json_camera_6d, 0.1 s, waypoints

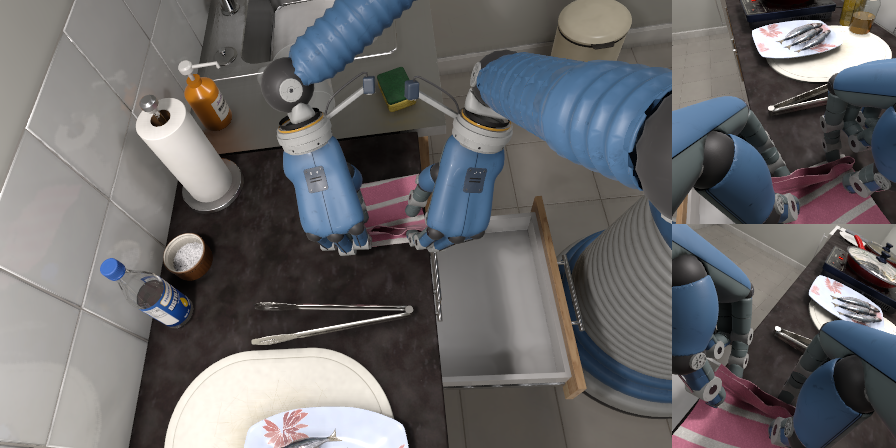R 50 6 942, 32 33 89, 8 92 -38, 8, tips 26 51 198, 29 99 200, 11 70 120, -18 64 107. L 150 -5 927, -24 23 94, -3 -97 23, 8, tips 27 -51 198, 29 -99 200, 10 -70 120, -18 -65 107. Camera 1774, -20 -47 -86
{"right": {"position": [0.050, 0.006, 0.942], "rotation": [0.945, -0.190, -0.268, 0.079, 0.923, -0.376], "gripper": 0.008, "thumb": [0.026, 0.051, 0.198], "index": [0.029, 0.099, 0.200], "middle": [0.011, 0.070, 0.120], "ring": [-0.018, 0.064, 0.107]}, "left": {"position": [0.150, -0.005, 0.927], "rotation": [-0.969, -0.026, -0.245, -0.033, -0.972, 0.234], "gripper": 0.008, "thumb": [0.027, -0.051, 0.198], "index": [0.029, -0.099, 0.200], "middle": [0.010, -0.070, 0.120], "ring": [-0.018, -0.065, 0.107]}}

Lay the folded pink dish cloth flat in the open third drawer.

{"right": {"position": [0.050, 0.023, 0.931], "rotation": [0.943, -0.187, -0.275, 0.077, 0.927, -0.367], "gripper": 0.008, "thumb": [0.026, 0.052, 0.197], "index": [0.029, 0.100, 0.200], "middle": [0.011, 0.070, 0.120], "ring": [-0.019, 0.065, 0.106]}, "left": {"position": [0.150, 0.012, 0.916], "rotation": [-0.970, -0.026, -0.242, -0.031, -0.973, 0.230], "gripper": 0.008, "thumb": [0.027, -0.052, 0.198], "index": [0.029, -0.100, 0.200], "middle": [0.010, -0.070, 0.120], "ring": [-0.018, -0.065, 0.107]}}
